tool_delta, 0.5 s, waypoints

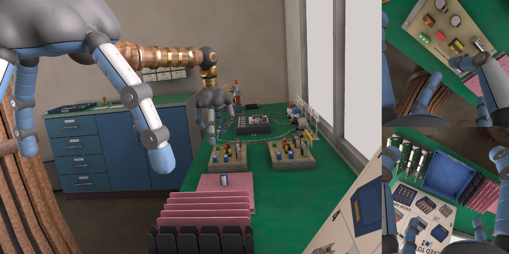R -136 89 301, 0 100 0, 48 0 87, 195, tips 0 -110 179, 109 0 179, 0 109 179, -109 0 179. L 61 301 1046, 2 100 4, 98 -1 -20, 25, tips 0 22 177, 127 0 171, 0 -23 177, -127 0 171. Base. Camera 428, -3 25 97, 99 13 0

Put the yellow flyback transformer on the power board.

R500500500 L501450465501495500563t500534502i519500487m500467502r482500486 B500500500
